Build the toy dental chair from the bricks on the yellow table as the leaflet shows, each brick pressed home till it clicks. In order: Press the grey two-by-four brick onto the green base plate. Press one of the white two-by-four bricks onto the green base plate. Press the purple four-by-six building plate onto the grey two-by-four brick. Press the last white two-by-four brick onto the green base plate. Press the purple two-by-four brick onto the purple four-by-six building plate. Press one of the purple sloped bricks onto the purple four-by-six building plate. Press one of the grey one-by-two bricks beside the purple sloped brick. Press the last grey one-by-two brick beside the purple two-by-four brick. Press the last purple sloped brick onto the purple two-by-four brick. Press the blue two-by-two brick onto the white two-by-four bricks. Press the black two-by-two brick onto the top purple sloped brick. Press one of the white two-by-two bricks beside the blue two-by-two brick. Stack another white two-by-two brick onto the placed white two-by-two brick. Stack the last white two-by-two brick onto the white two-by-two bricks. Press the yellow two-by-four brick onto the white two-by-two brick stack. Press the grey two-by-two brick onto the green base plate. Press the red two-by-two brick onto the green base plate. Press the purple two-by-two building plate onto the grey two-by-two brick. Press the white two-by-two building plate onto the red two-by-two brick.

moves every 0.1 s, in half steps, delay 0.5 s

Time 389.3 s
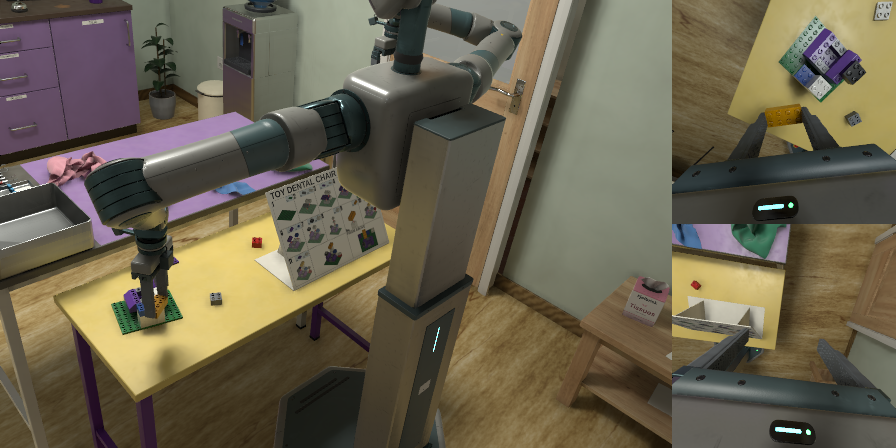C533 R557670724500600500572500569128e640619720 L412751538500600500511500599063e424633471

L496510525501472501500
hold
L500500503
hold
L500498500
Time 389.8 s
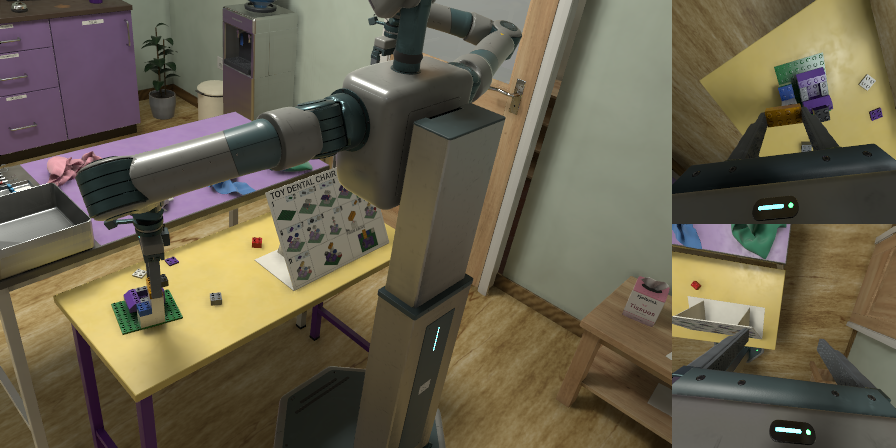C533 R557670725500600500572500569128e640619720 L407752554501600500458501591063e415638482

hold
L501500499
L503508500
L501516501
L501510499
L500498497
L503498497
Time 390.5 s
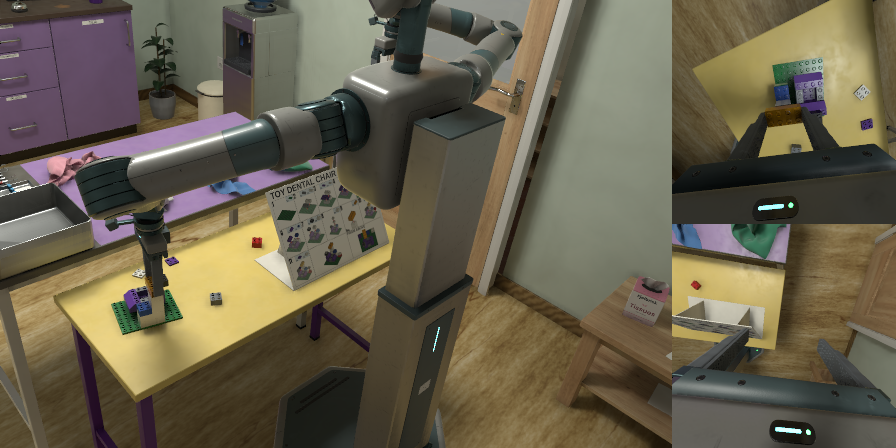C533 R557670724500600500572500569128e640619720 L407753556500600500450500587063e414639485

L504500499
L504498504
L501498507
L499498501
L496498493
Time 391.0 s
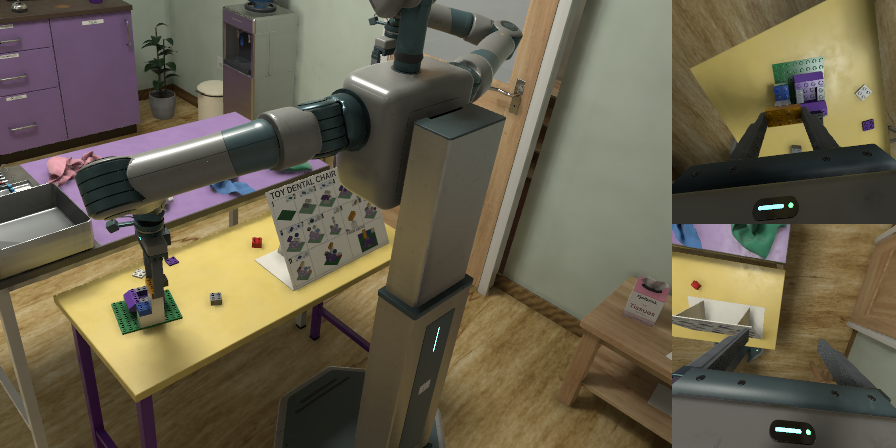C533 R557670724500600500572500569128e640619720 L407755556500600500450500587063e413640485

L503498492
L510498496
L505498503
L498500507
L497506503
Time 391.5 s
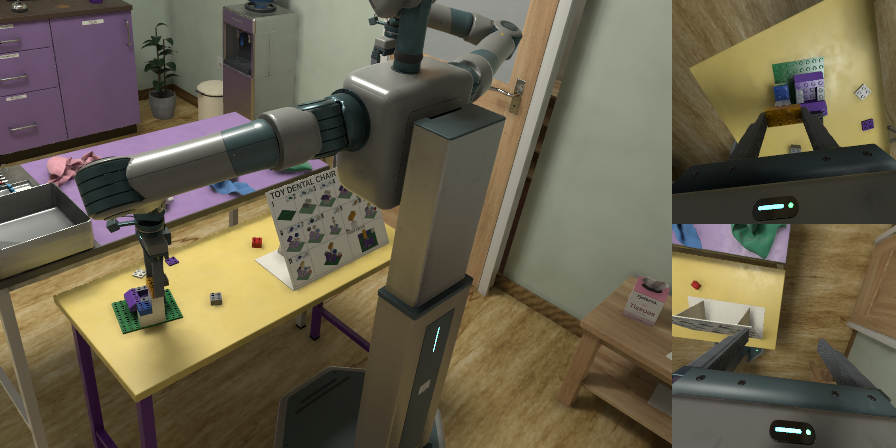C533 R557670724500600500572500569128e640619720 L407755557500600500450500587063e413640486

L499510499
L502516496
L502520496
L502518496
hold
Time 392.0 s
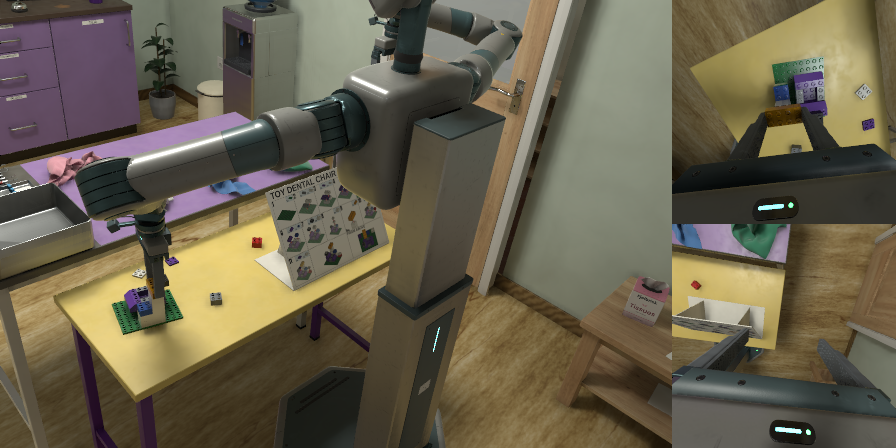C533 R557669724500600500572500569128e640619720 L407755557500600500450500587063e413640486

L502508496
L502502496
L502500496
hold
hold
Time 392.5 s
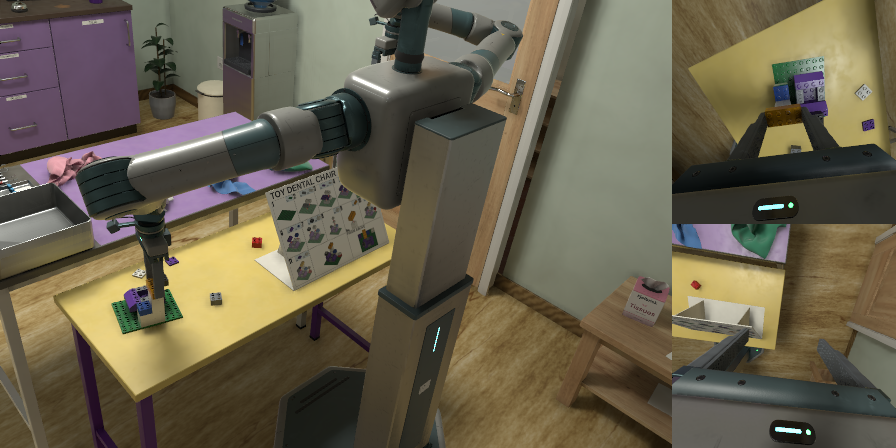C533 R557670725500600500572500569128e640619720 L407755557500600500450500587063e413641486

hold
hold
hold
hold
L500500497499500501510
hold
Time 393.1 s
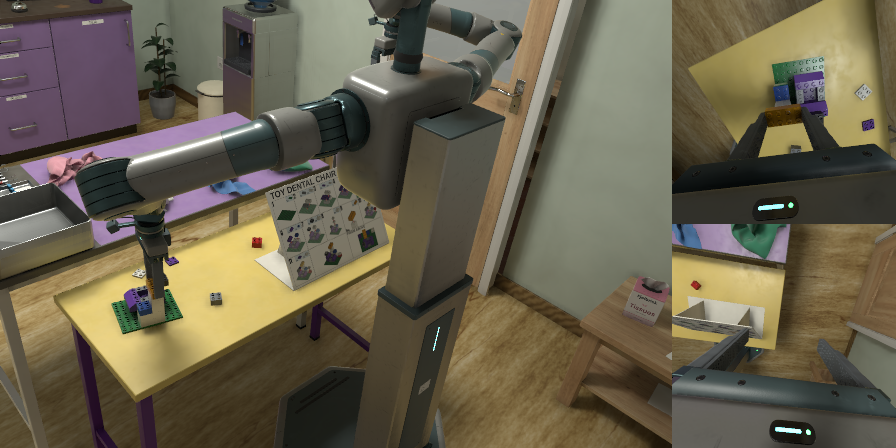C533 R557670725500600500572500569128e640619720 L407755557500600500450500587063e413641486

L501500499500500500500
hold
L500492500
L500482500
L504466502
L510450505500502500500
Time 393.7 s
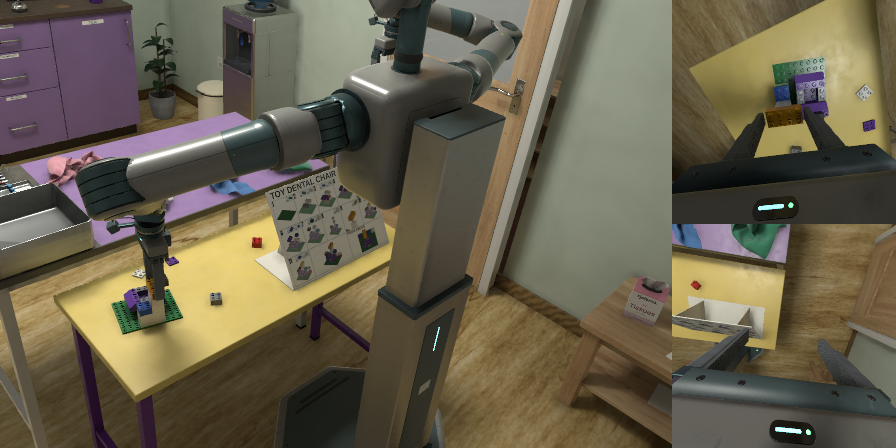C533 R557669724500600500572500569128e640619720 L407756556500600500450500587073e413641486

L525450516500506500500
L545462530500510500500
L564492542500514500480
L571526550500516500500e470530556
L576556553500516500500e463542576
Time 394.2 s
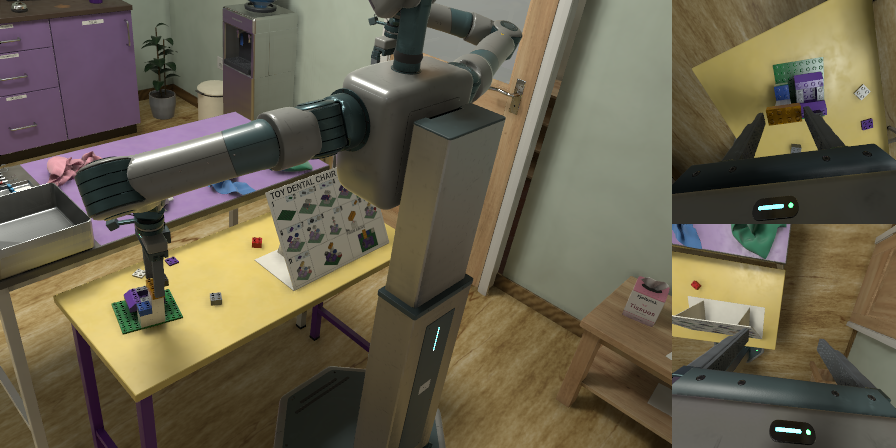C533 R557670724500600500572500569128e640619720 L407752557500600500450500587073e413640485

L578574554500516500500e464556586
L582582553500518500500
L582586553500518500500
L578584551500518500500
L572576548501516499500
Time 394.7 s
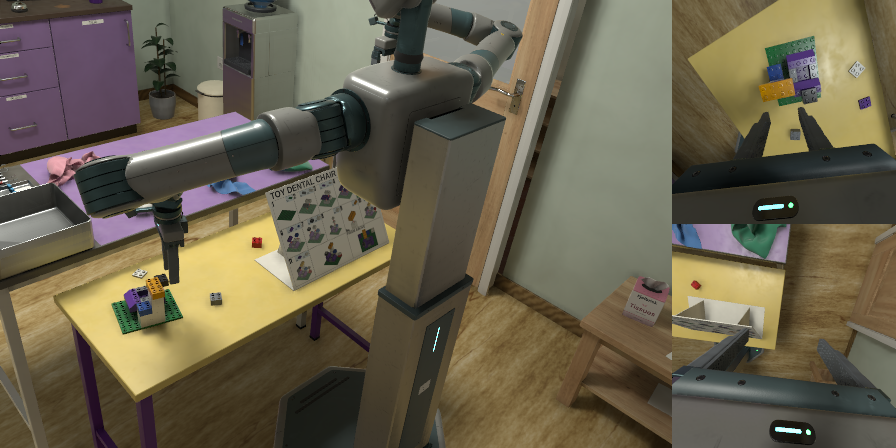C533 R557670724500600500572500569128e640619720 L418750564500600500458500591053e412641488

L560562538501512499500
L545544527501508499500
L527528516
hold
L504504502500502500500
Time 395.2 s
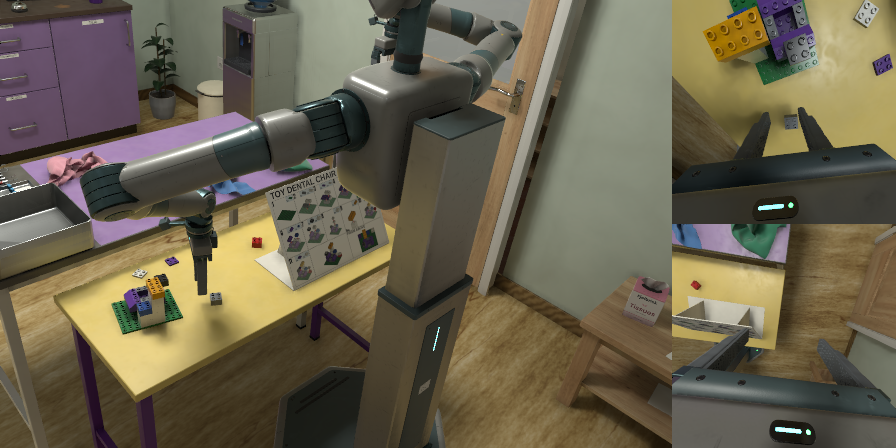C533 R557670725500600500572500569128e640619720 L434767575500600499469501595053e406655507

L503500500
hold
hold
L501512499501498501500e498502510
L504524499e501510513
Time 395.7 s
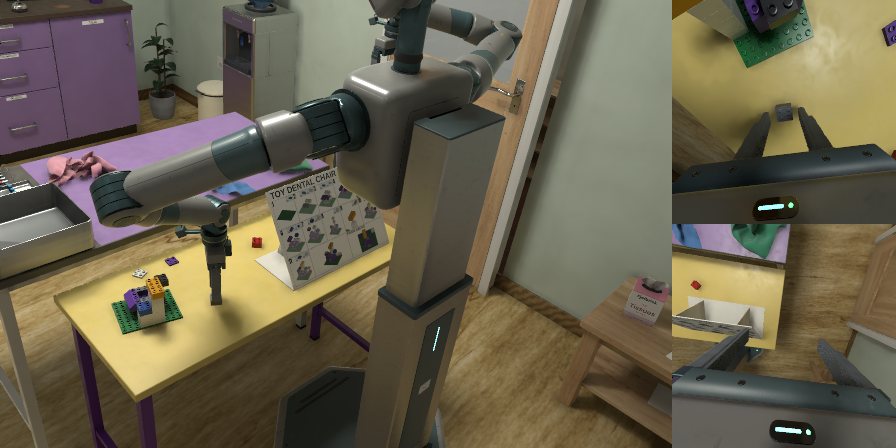C533 R557670725500600500572500569128e640619720 L441775580500600500474500597053e406665516

L503530500
L501528499
L500518497
hold
hold
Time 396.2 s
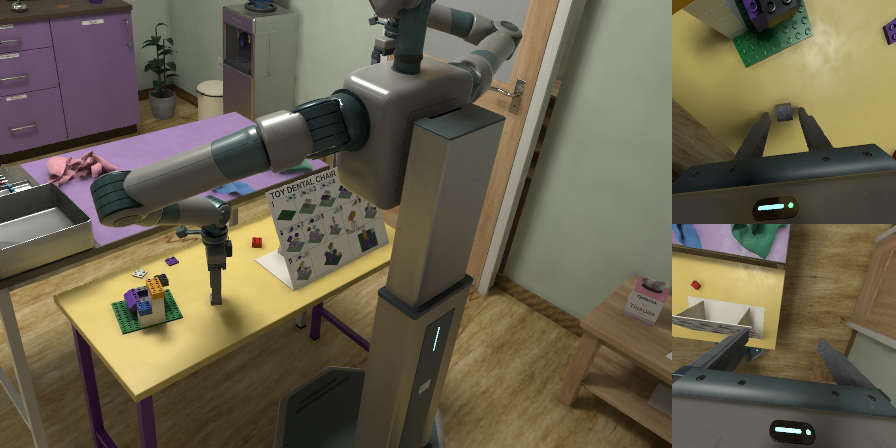C533 R557670725500600500572500569128e640619720 L441776580500600500474500597053e406665517

hold
L501500499500500500460
L501500499500500500460
L501498499500500500460
L501498499500500500470
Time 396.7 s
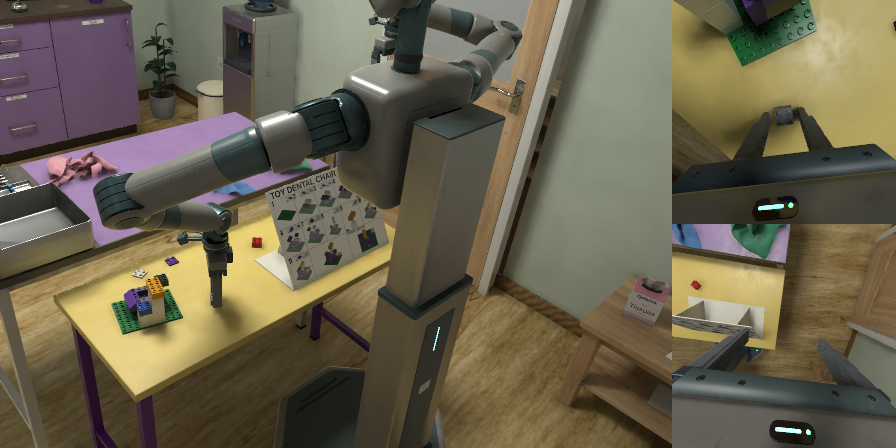C533 R557670725500600500572500569128e640619720 L442781580500600500474500596053e406667518

L500496500
L499486499500498500500
L495474494
L477466480500492500500
L454464463500486500500
L427468445500478500500
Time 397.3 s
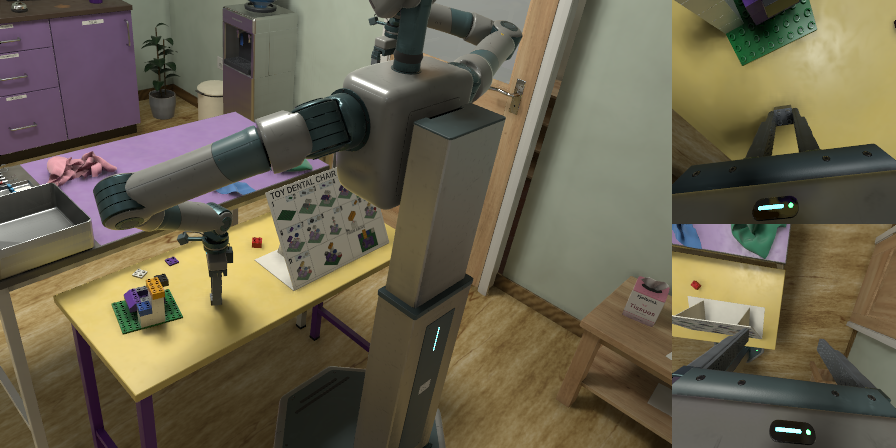C533 R557670725500600500572500569128e640619720 L442781581500600500474500596031e406667519

L409474431500472500500e508438421
L407492428500472500500
L415510434500474500500
L435520451500480500500
L454520466501486501500
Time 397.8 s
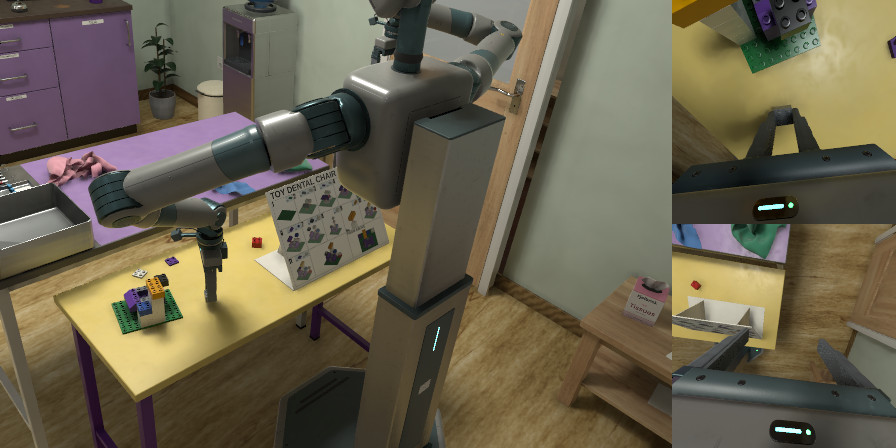C533 R557670725500600500572500569128e640619720 L437775577500600500468500595031e406663514

L476512482
L489504491
hold
hold
hold
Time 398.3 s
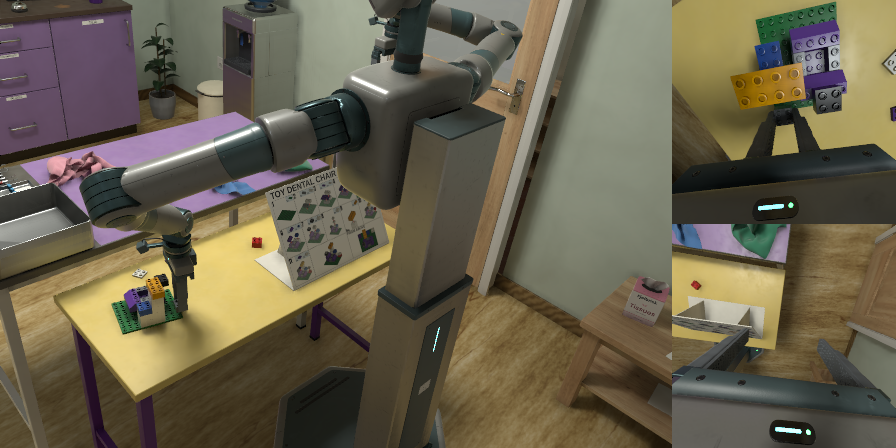C533 R557669724500600500572500569128e640619720 L419776564501600500452500588031e408654500

L501510499
L503518497
L503512497
L502498496
L502496496499498499500
L504500499
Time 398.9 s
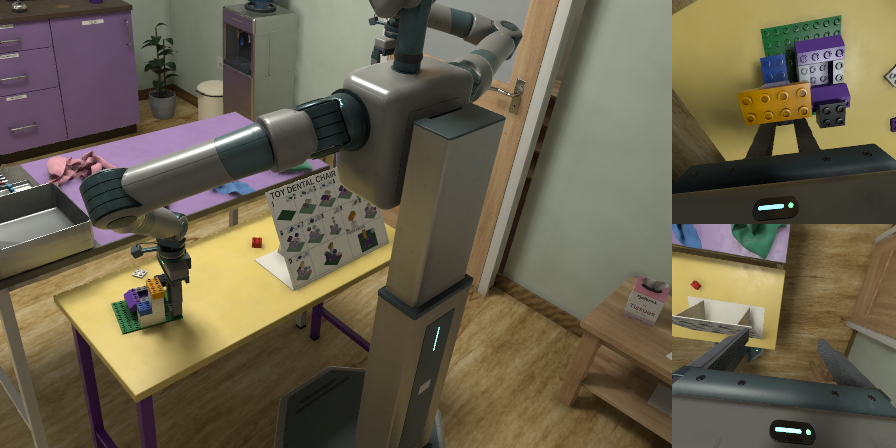C533 R557670724500600500572500569128e640619720 L417777563500600500450500587031e409654499

L503500503
L500498506
L497498500
L496498496
L502498493
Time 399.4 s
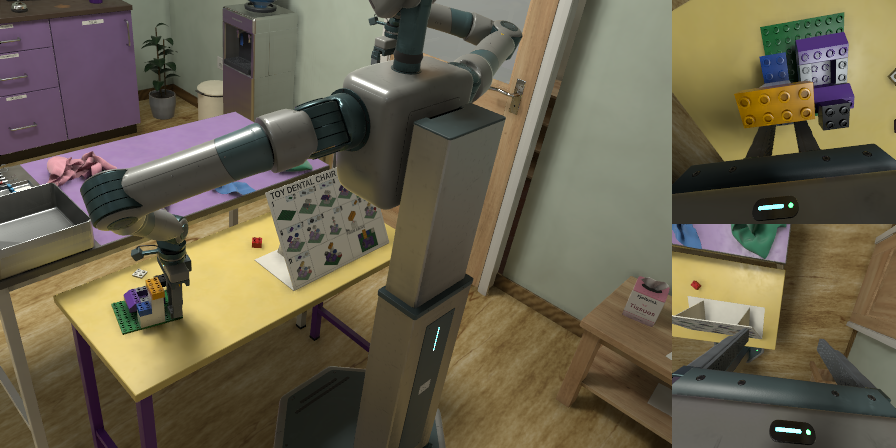C533 R557670725500600500572500569128e640619720 L417779562500600500450500587031e409655499

L509498498
L505498503
L498500507
L496504504
L499510499
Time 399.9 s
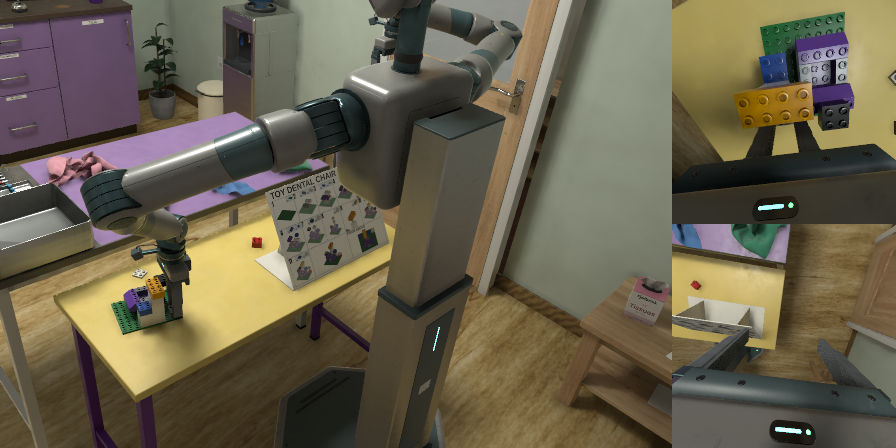C533 R557670725500600500572500569128e640619720 L417779563500600500449501586031e409655500

L502516496
L502520496
L502518496
hold
L502508496
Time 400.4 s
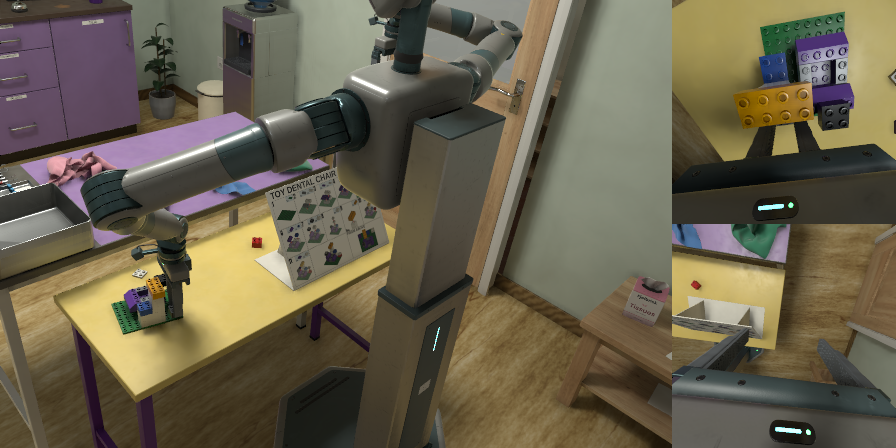C533 R557669724500600500572500569128e640619720 L417779563500600500449501586031e408655500

L502502496
L502500496
hold
hold
hold
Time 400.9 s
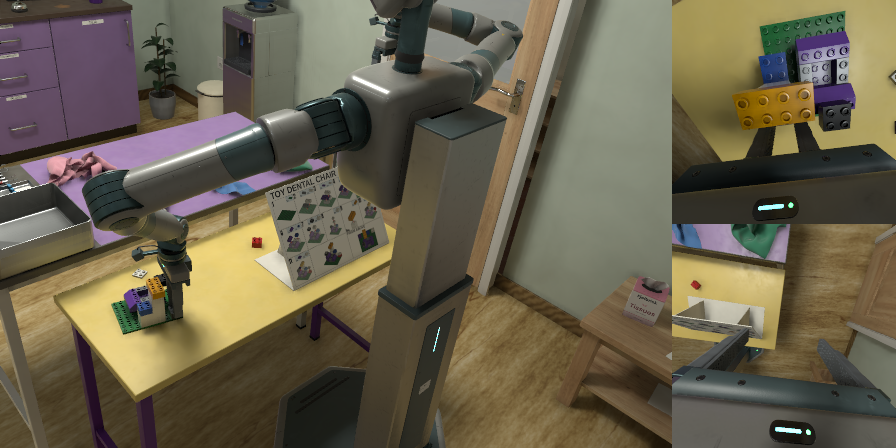C533 R557670725500600500572500569128e640619720 L417779563500600500449500586031e409656500

hold
hold
L500500497500500500510
Le495496507
hold
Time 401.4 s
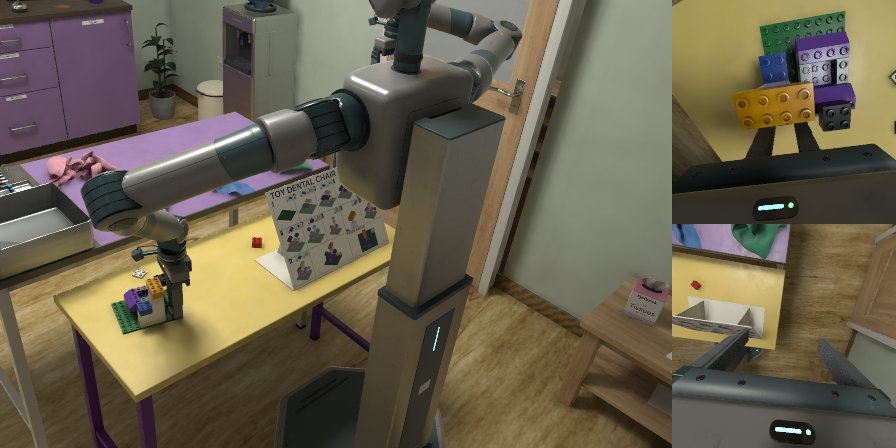C533 R557670725500600500572500569128e640619720 L417779563500600500449500586031e409656500

hold
L503492500
L503478500
L503452500
L505420506500502500500
L508394515
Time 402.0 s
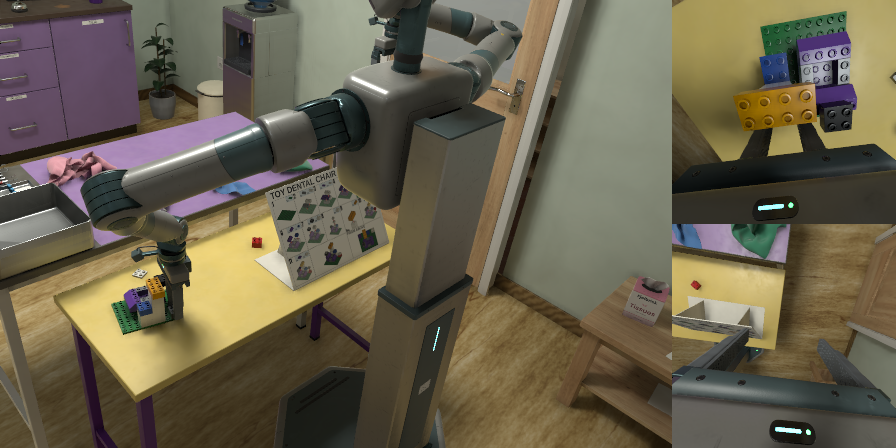C533 R557670724500600500572500569128e640619720 L417780563500600500449500586041e408655500

L513384523500504500500
L520396541500506500512
L532422563499510499500e479488537
L544448586499514499500e467508575
L554464609500516500500e461524607
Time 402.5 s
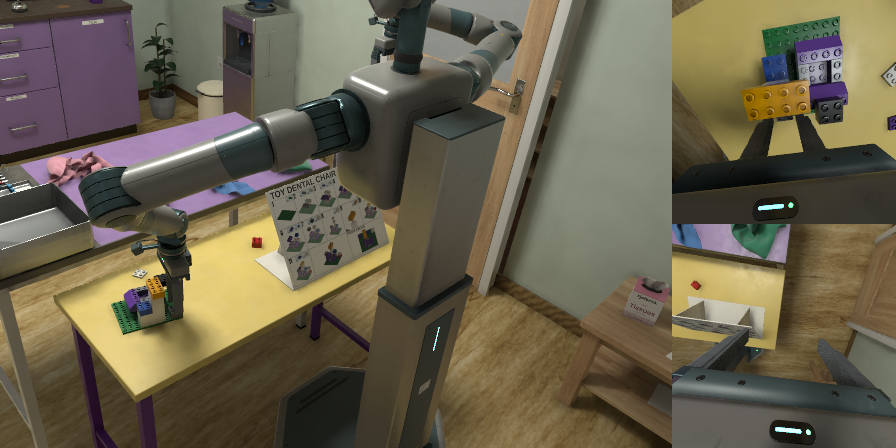C533 R557670724500600500572500569128e640619720 L417773563500600500450500586041e409652498

L562472621500518500500e460530624
L565474627500520500500
L565474627500520500500
L563474628500520500500
L563474628501518499500e488522652
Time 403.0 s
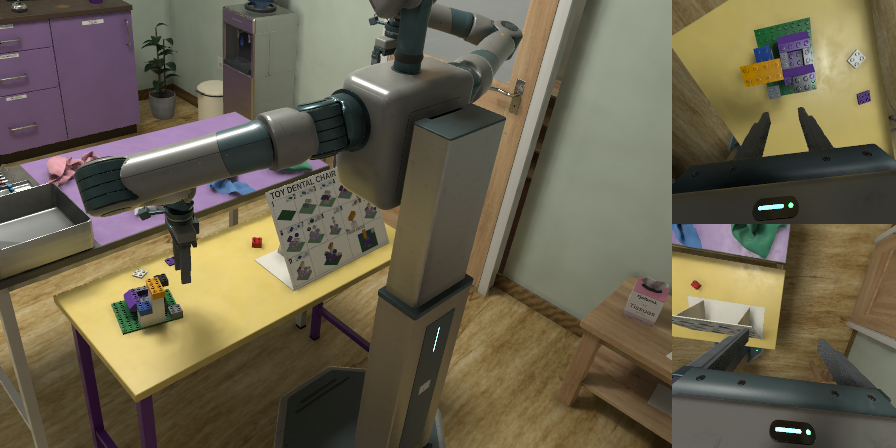C533 R557669724500600500572500569128e640619720 L422754573500600500454500589053e407647500

L566474629501518499500e495516654
L565474630501518499500e504510655
L565474627500520500500e514512654
L565474627500520500500e521506650
L565476627501520501500e529504648
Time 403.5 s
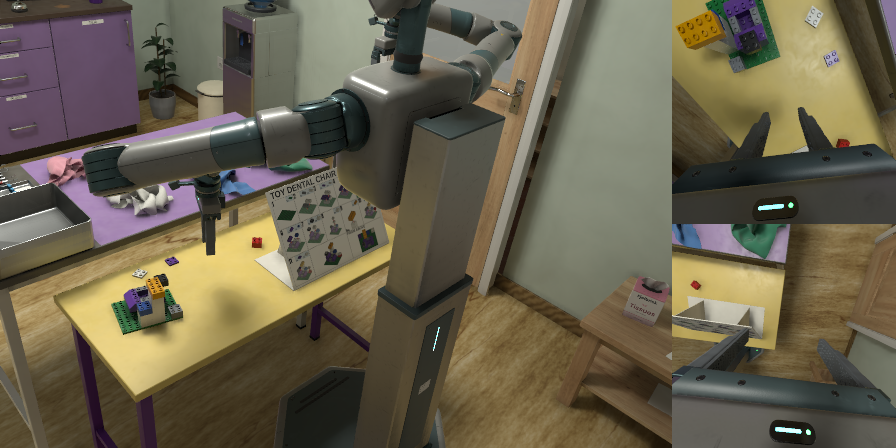C533 R557670725500600500572500569128e640619720 L435748600500600500467500594053e400653528

L561488620503518500500e536508634
L553508605503516500500e538512616
L542540583501512499500
L530578564501510499500
L517604546
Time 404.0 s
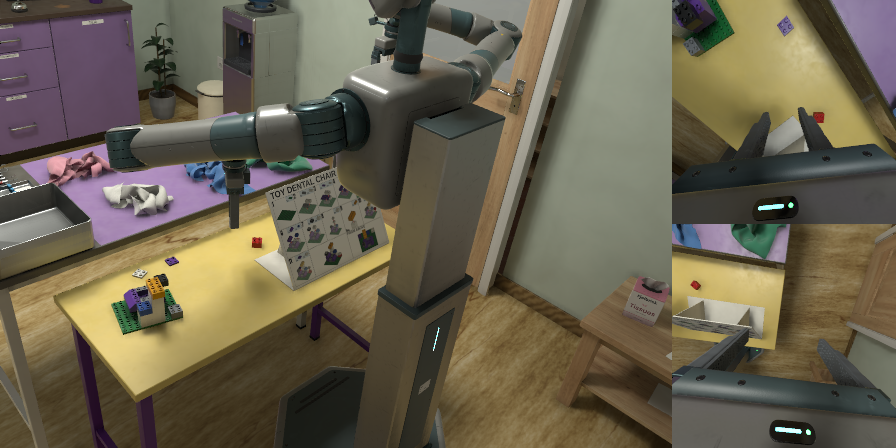C533 R557670725500600500572500569128e640619720 L449743627500600499480501598053e401656560

L505616536503504500500
L500612524e537562521
L504600510501502501500e532554515
L507582499e525544507
L510564494
